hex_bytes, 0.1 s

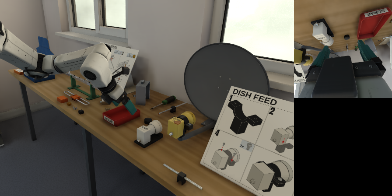R -82 383 800, 41 82 40, -69 -1 72, 94. Base. Camera 526, 1 39 92, 100 -2 0

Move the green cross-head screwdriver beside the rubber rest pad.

8008008008008008000008E1856800
